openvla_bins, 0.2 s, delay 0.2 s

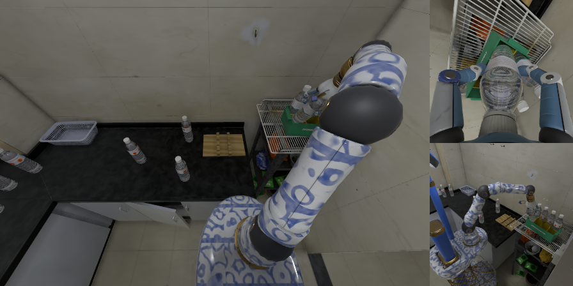R 441 -163 637, 3 31 95, 5 -95 31, 56, tips 0 -37 146, 29 24 146, -27 18 146. Base. Head 0 52. Camera 849, 0 -62 -78

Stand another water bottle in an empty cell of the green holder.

128 126 125 128 128 128 73 128 128 128 128 128 128 128 128 129 128 128 128 128 128
